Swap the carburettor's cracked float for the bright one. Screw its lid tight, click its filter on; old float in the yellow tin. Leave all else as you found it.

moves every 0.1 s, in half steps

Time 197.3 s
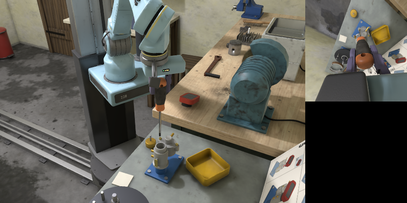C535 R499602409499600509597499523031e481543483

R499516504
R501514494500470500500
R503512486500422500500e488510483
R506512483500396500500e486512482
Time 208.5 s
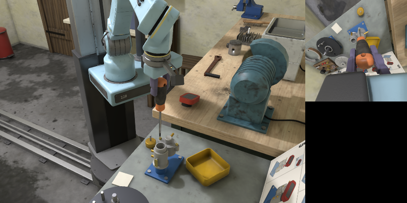C535 R500602407496600507579499561031e478545481

R495500513500608500500
R497502514500604500500e505490513
R498502510500570500500
R497500503500530500500
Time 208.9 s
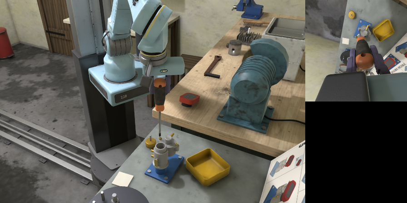C535 R499602410501600508600499503031e480543484

hold
hold
R500508500
R500516500500492500500
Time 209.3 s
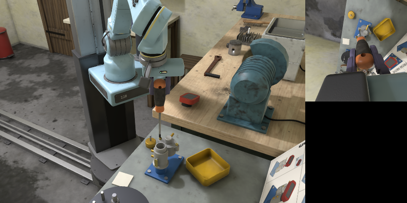C535 R499604409501600508600499503031e480543484

R501514494500454500500
R501508488500414500500
R505508485502394500500
R507506485500388502500
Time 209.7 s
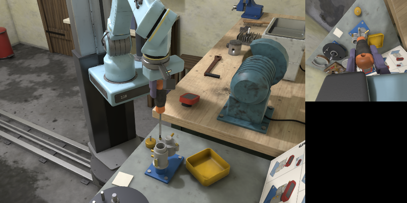C535 R500604407497600507584499554031e479544481

R510506490500392500500
R510506490500390500500e486504491
R514506493500390500500e485502493
R513506497500390502500e488498497
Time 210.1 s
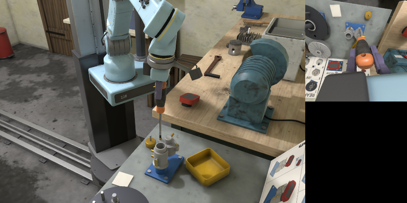C535 R503604405493600501507499600031e476545480

R515506499500390502500e487496501
R514506501502390500500e483494502
R511506505502392500500e481492504
R510506509500392502500e478490507
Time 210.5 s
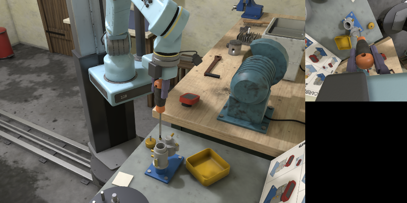C535 R505604406494600495432499573031e473544480

R510506510500388502500e474490506
R506506512500388500500
R503506513500392500500
R501506513500392502500
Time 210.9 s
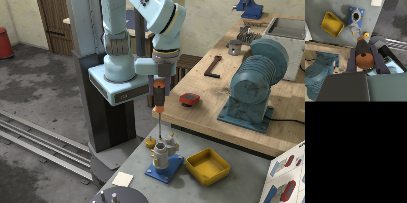C535 R507604409500600492400499498031e467541482

R499506512500390502500
R495506511500396500500
R491506510500398500500e461502493
R491506510500398502500e461506491
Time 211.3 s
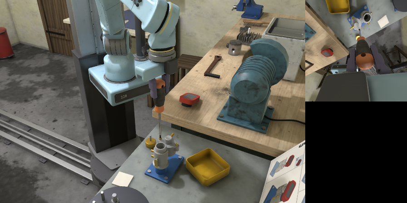C535 R506604412505600494431499428031e459541482

R492506506500432500500
R496506501500468500500
hold
hold
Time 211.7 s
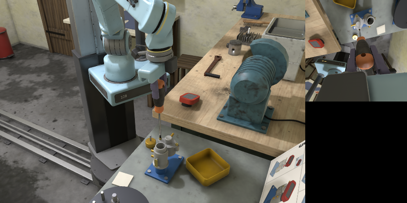C535 R505604412507600495449499414031e456541481

R500484500
R505464503498500498500
R538460521493500486500
R571480539487498475500
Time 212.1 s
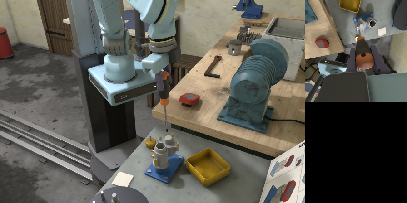C535 R511598415514599492449500414031e456539484

R584516544482498469500e480482526
R586548544483498467500
R579572541483498467500
R569584538484498470500
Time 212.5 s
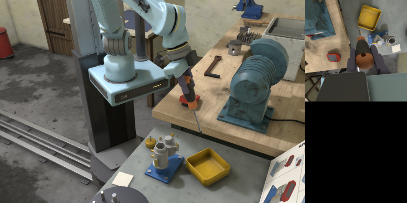C535 R529610424536591480451500413031e454537487

R555590531487498477500
R544588524491498484500
R532576520494500490500
R520556513
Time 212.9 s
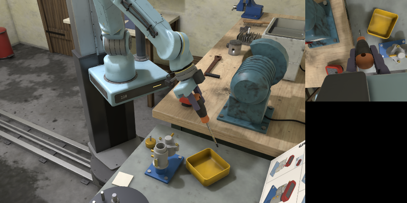C535 R537627429546585475451500413031e457540483

R499536512500500502500
R478528516503500505500
R462530522505500507500
R451546528509500514500
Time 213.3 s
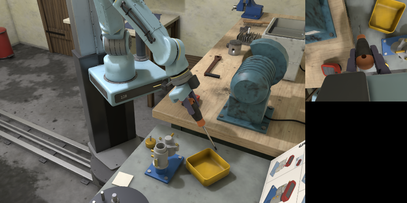C535 R533632433545586476452500412032e458540483

R449558527510500519500
R451566528510500519500
R455572525511500517500
R463576520511500517500
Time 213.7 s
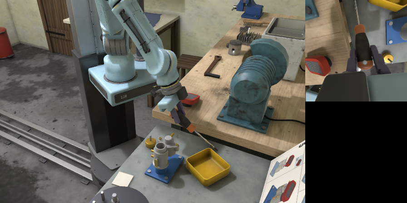C535 R522648439534592482451501413032e459541482

R469576518511500517500
R478566514509500516500
R486556509507500514500
R492544506506500512500
